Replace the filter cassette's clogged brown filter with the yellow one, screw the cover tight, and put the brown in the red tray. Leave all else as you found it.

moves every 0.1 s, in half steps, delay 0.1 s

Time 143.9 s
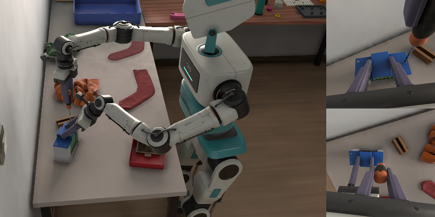C540 R420791605500600500546500589031e473735657 L416823589434575510515500599048e517774533

R499506503500616500500
R501506502500616500500
R501506502500616500500
R500506500500614500500
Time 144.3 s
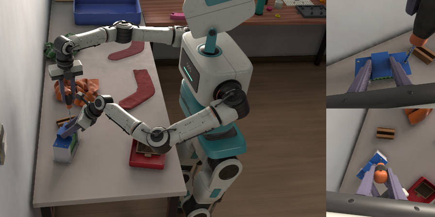C540 R420791605500600499598500522031e473735658 L416823589434575510515500599048e517774533

R500506500500598500500
R500506500500574500500
R498506501500542500500
R498506501
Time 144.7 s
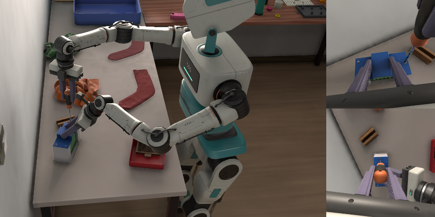C540 R420791605500600500591500458031e473735658 L416823589434575510515500599048e517774533

hold
hold
R498498501500490500500
R498490501500476500500
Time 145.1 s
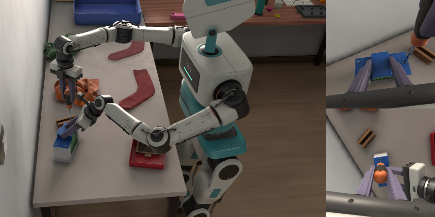C540 R420791605500600499590500457031e473735658 L416823589434575510515500599048e517774533

R500488500501456502500
R502494499501436502500
R499498498500414500500
R499500498500398500500
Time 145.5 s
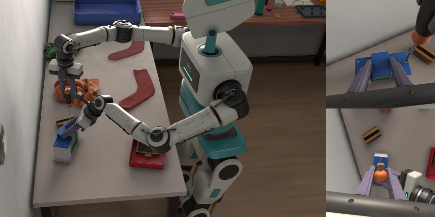C540 R420790606500600500600500496031e473734657 L416823589434575510515500599048e517774533

R499498498500390500500
R499498498500388500500
R501498497500386500500
R501500497501386502500
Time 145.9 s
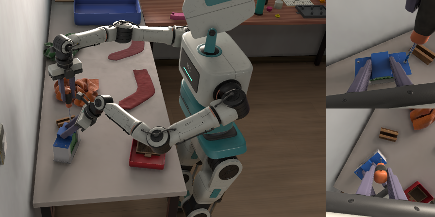C540 R420790605500600500570500572031e473734657 L416823589434575510515500599048e517774533

R502498499500388500500
R502498499500388500500
R500498500500388500500
R500500500500388500500
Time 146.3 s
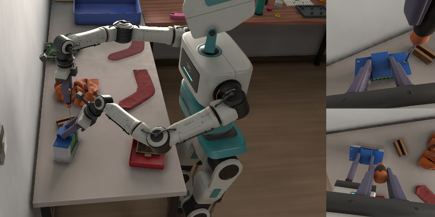C540 R420789605500600500491500600031e473734656 L416823589434575510515500599048e517774533

R502500499500386500500
R502500499500386500500
R501498502500388500500
R503498501500388500500
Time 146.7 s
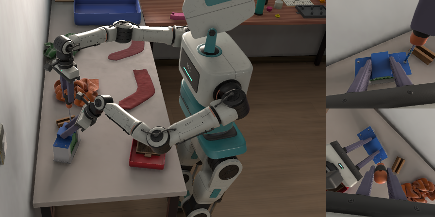C540 R420790605500600500418500558031e473734657 L416823589434575510515500599048e517774533

R503498501500388500500
R501498502500388500500
R501498502500386500500
R501500502500386500500
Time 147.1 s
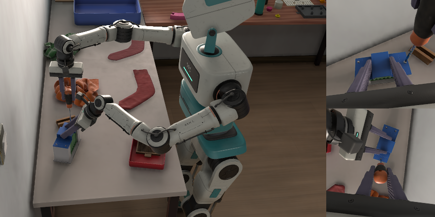C540 R421789605500600500403500476031e473734658 L416823589434575510515500599048e517774533

R501500502500388500500
R501500502502390499500
R500498500500406500500
R500500500500428500500
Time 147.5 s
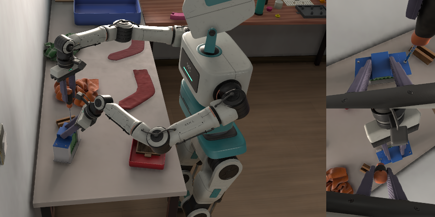C540 R421790605500600500454500411031e473734658 L416823589434575510515500599048e517774533

R499506503500460500500
R500512500500492500500
R500510500500526500500
R500508500500554500500
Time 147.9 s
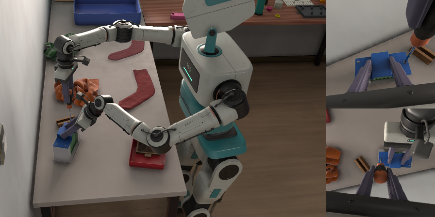C540 R421791605500600499473499404031e473734658 L416823589434575510515500599048e517774533

R500510500500580500500
R500508500500598500500
R500508500500606500500
R499508498500608500500
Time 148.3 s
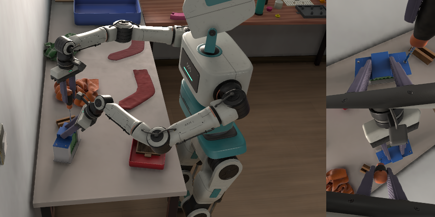C540 R421791605500600499422499438031e473734659 L416823589434575510515500599048e517774533

R499508498499608498500
R499508498500608500500
R499506498500608500500
R498506501499608498500
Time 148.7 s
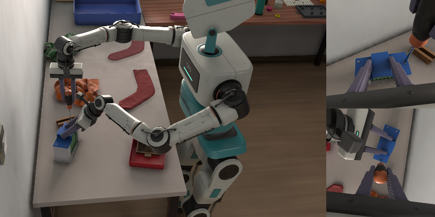C540 R421791605499600500401500514031e473734658 L416823589434575510515500599048e517774533

R498506501499608498500
R500506500500608500500
R499506498500608500500
R497506499500608500500
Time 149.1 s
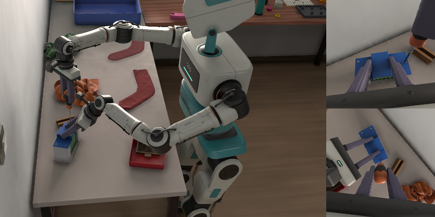C540 R420791605500600500442500582031e473734657 L416823589434575510515500599048e517774533

R498506501500608500500
R498506501500606500500
R498506501500606500500
R498506501500608500500
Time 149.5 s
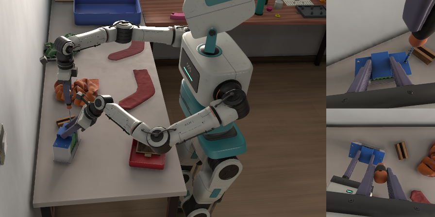C540 R420791605500600500519500598031e473735657 L416823589434575510515500599048e517774533

R500506500500608500500
R498506501500608500500
R500506500500608500500
R501506502500608500500
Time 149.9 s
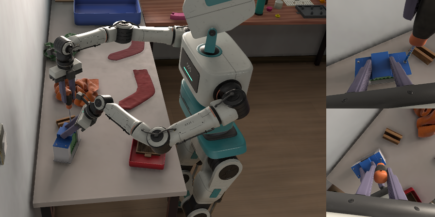C540 R420791605500600500585500553031e473735657 L416823589434575510515500599048e517774533

R501506502500608500500
R499506503500604500500
R500506500500590500500
R500506500500570500500
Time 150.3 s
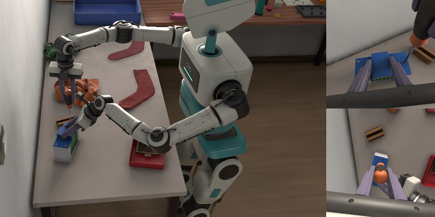C540 R420791605500600500598500478031e473735658 L416823589434575510515500599048e517774533

R500506500500540500500
hold
hold
R498498501500490500500
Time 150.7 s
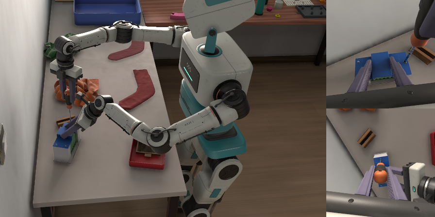C540 R420791605500600500589500455031e473735658 L416823589434575510515500599048e517774533

R498490501500476500500
R498488501500456500500
R499494498500438500500
R501498497500416500500
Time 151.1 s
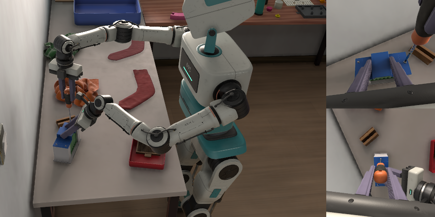C540 R420790606500600499598500479031e473734657 L416823589434575510515500599048e517774533

R501500497501396502500
R499498498501388502500
R499498498500388500500
R501498497500388500500
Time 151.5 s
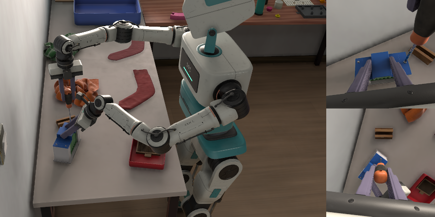C540 R420790605500600500584500554031e473734657 L416823589434575510515500599048e517774533

R500500500500388500500
R500498500500386500500
R502498499500386500500
R502498499500388500500
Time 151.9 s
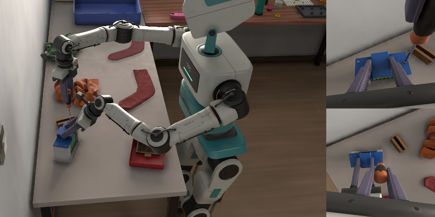C540 R420790605500600500513500599031e473734656 L416823589434575510515500599048e517774533

R500500500500388500500
R502500499500388500500
R502500499500388500500
R501498502500386500500
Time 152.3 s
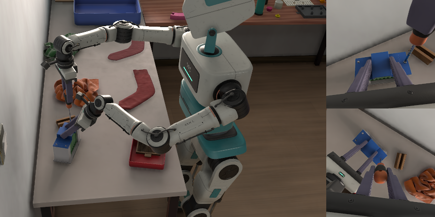C540 R420790605500600500433500575031e473734657 L416823589434575510515500599048e517774533

R501498502500386500500
R503498501500388500500
R503500501500388500500
R501500502500388500500
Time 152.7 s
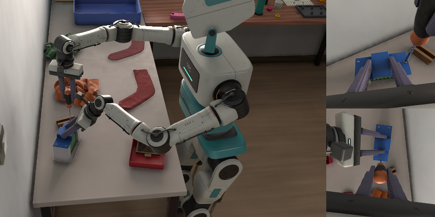C540 R421790605500600500400500498031e473734658 L416823589434575510515500599048e517774533

R501500502500388500500
R501498502500386500500
R501498502502390499500
R500498500502406499500
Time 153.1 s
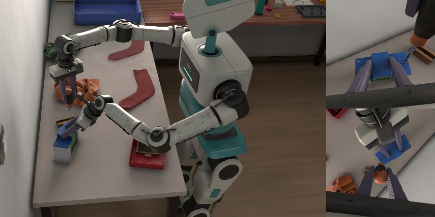C540 R421790605500600499437500422031e473734658 L416823589434575510515500599048e517774533

R500500500500428500500
R500506500500460500500
R500512500500492500500
R500512500500526500500
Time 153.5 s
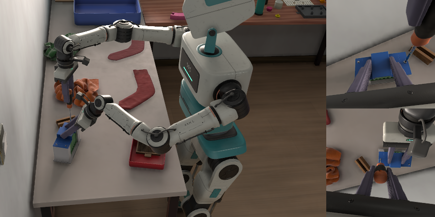C540 R421791605500600500476500403031e473734658 L416823589434575510515500599048e517774533

R501510502500554500500
R500510500500580500500
R500508500500598500500
R500508500500606500500
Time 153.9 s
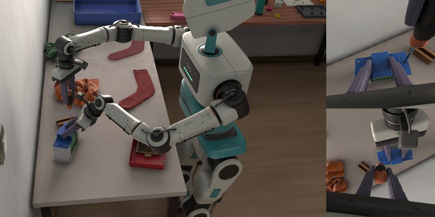C540 R421791605500600500435499424031e473734658 L416823589434575510515500599048e517774533

R500508500499608498500
R497508499499608498500
R499508498500606500500
R499508498500606500500
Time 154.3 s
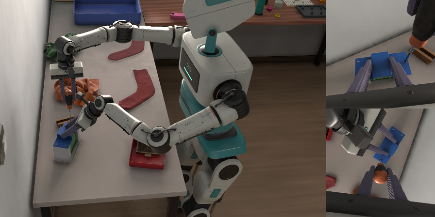C540 R421791605500600500400500495031e473734658 L416823589434575510515500599048e517774533

R500508500499608498500
R498508501499608498500
R499508498500608500500
R499506498500608500500
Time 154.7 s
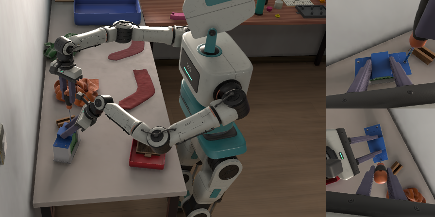C540 R420791605500600499427500569031e473734657 L416823589434575510515500599048e517774533

R498506501500608500500
R498506501499608498500
R498506501499606498500
R500506500500606500500
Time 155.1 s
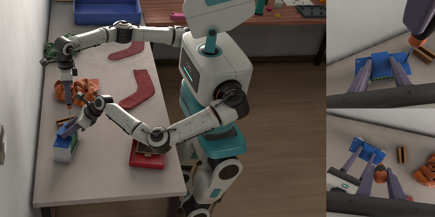C540 R420791605500600500500500600031e473734657 L416823589434575510515500599048e517774533

R500506500500608500500
R500506500500608500500
R500506500500608500500
R500506500500608500500
